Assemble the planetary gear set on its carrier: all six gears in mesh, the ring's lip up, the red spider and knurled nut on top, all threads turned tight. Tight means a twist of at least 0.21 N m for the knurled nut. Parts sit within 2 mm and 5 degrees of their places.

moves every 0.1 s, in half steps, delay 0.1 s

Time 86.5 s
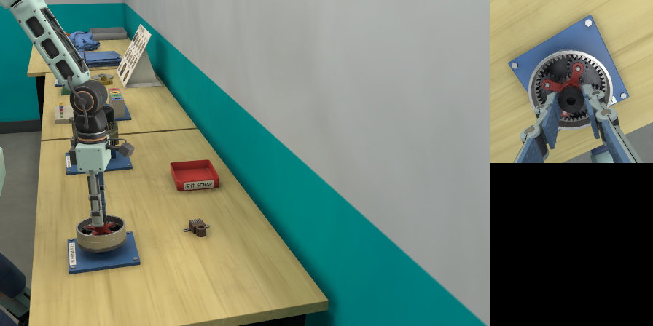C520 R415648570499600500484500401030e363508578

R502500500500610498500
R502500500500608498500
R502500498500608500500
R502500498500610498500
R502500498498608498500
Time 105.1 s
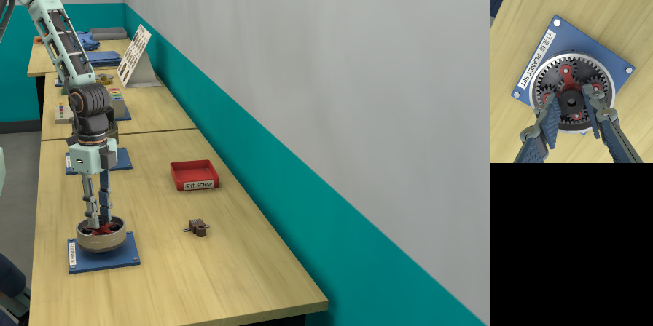C520 R415649571500600500546500589031e369510600

hold
hold
R500498498498502500511
hold
R500498498500500500500
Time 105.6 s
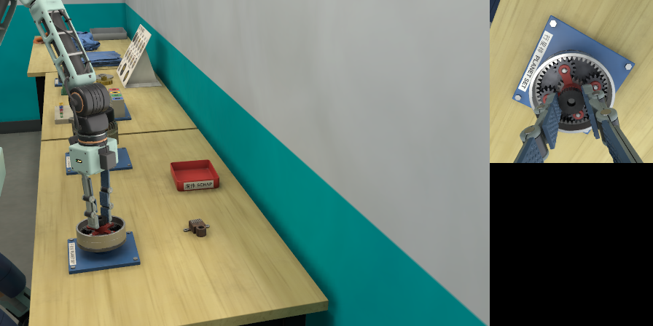C520 R415649571500600500550500587031e369511601

hold
hold
hold
hold
R498488500
R496472500500500500538e477492511
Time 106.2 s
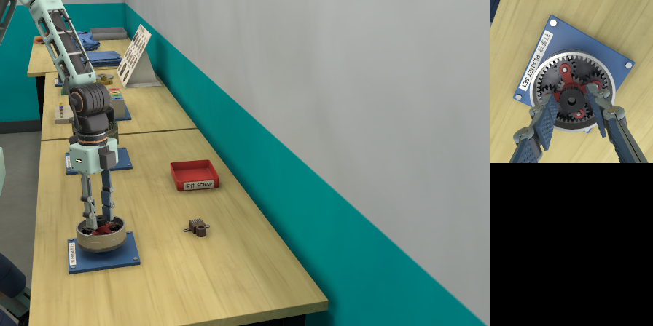C520 R415649571500600500550500587042e369511601

R494448502e458488528
R488430503e442486539
R480424505e436488541
R474430505e436492539
R472434505e442496543
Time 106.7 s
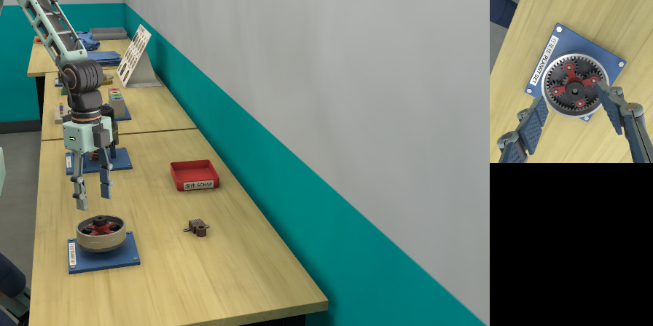C520 R412634571501600501550499587074e356507608

R468438504e451506559
R472444505e466516570
R482460505e483518557
R492476502e494514534
hold
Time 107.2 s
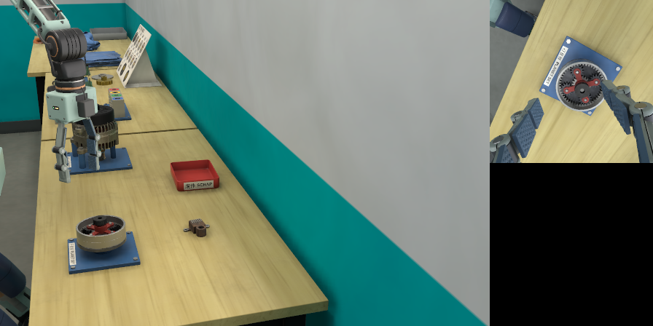C520 R405618572501600500550499587080e344510623

R498498500
hold
R500500500
hold
hold
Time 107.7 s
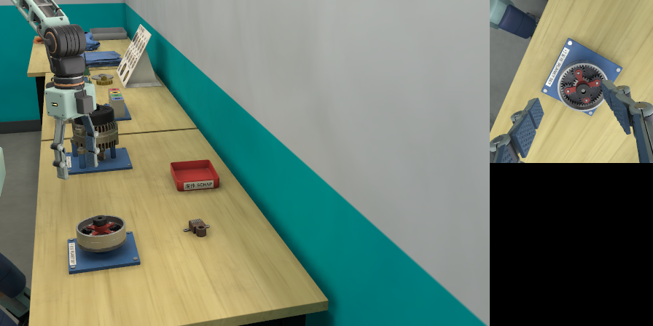C520 R405618572500600500550499587080e345510624

hold
hold
hold
hold
hold
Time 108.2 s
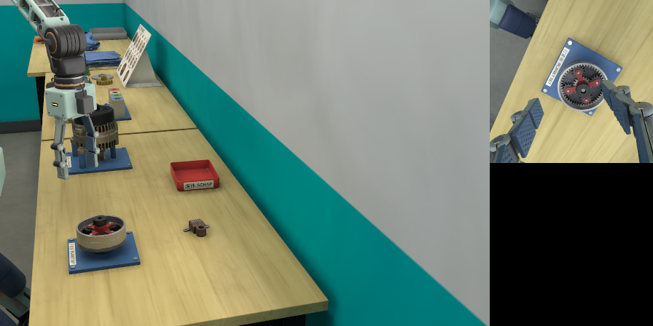C520 R405618572500600500550499587080e345510624

done
